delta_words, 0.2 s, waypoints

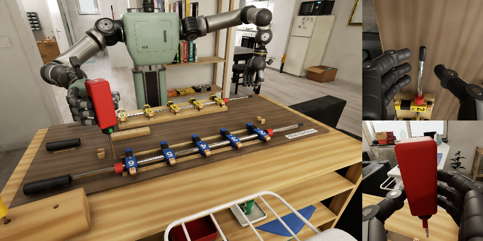R -190 185 409, 63 9 -77, -77 3 -63, 35, tips 0 -28 144, 23 24 146, 0 25 146, -23 25 146. L 371 315 974, -7 100 -2, 33 0 -95, 34, tips 0 27 145, 23 -25 146, 0 -25 147, -23 -25 146. Base. Camera 424, -1 47 88, 100 2 0

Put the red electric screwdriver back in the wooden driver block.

R left 35 up 2 near 50 cw 7 close 15t500539482i500477491m500476491r500475491 L right 0 tipaway 0 open 1t500500500i500499500m500499500r500499500 B500500500
